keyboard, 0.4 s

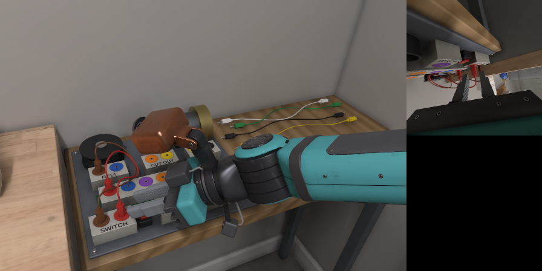R -90 401 368, -88 47 9, -11 0 -99, 24. Camera 461, 3 57 82, 100 -5 0

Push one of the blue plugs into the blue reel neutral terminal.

> d42 r16 w2 k3 e5 l14
